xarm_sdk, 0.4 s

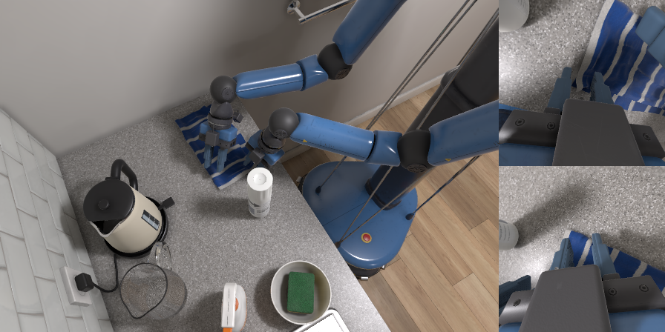R 623 -196 65, 45 46 -77, 62 -78 -10, 30. L 519 -148 42, 33 -11 -94, 28 -94 20, 30. Camera 727 248 971, -19 -39 -90, -88 48 -2
right.set_servo_cartesian([622.8, -195.8, 64.8, -172.3, -38.9, 33.4])
right.set_gripper_position(271)
left.set_servo_cartesian([518.9, -148.5, 42.1, 167.8, -16.3, 19.8])
left.set_gripper_position(275)

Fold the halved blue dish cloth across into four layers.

right.set_servo_cartesian([634.3, -159.4, 62.7, -176.7, -39.4, 53.2])
left.set_servo_cartesian([519.8, -146.1, 41.5, 172.1, -21.6, 8.4])
